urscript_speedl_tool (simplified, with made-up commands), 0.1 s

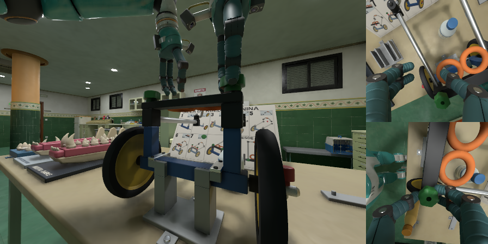R 75 -69 190, 0 100 -2, 30 2 95, 25, tips 0 -20 145, 12 20 146, -12 23 146. L -22 -99 345, 13 98 13, 50 5 -86, 46, tips 0 32 146, 12 -31 147, -12 -31 146. Base. Head 21 -1. Camera 1088, 0 -1 100, 100 0 0

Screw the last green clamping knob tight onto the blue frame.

right: speedl(in_tool([0.006, -0.002, -0.001, 0.04, 0.00, 2.20]), a=5)
right: rq_move(235)
right: set_thumb([0.000, 0.000, 0.000])
right: set_index([0.000, 0.000, 0.000])
right: set_middle([0.000, 0.000, 0.000])
left: speedl(in_tool([0.000, 0.000, 0.000, 0.00, 0.00, 0.00]), a=5)
left: rq_move(161)
left: set_thumb([0.000, 0.000, 0.000])
left: set_index([0.000, 0.000, 0.000])
left: set_middle([0.000, 0.000, 0.000])
set_base([0.000, 0.000, 0.00])
set_head([0.00, 0.00])
